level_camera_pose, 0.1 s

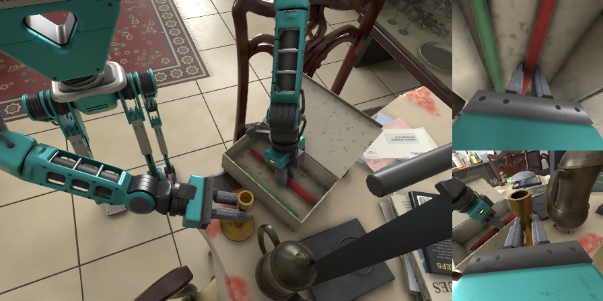R 70 552 201, 98 20 -5, -5 0 -100, 21. L 195 643 323, 22 95 -22, 71 0 71, 22. Camera 662, 5 85 53, 100 -6 0
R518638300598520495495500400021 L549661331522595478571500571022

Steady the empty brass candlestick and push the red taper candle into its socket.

R518638300598521495495500400000 L549661331522595478571500571000
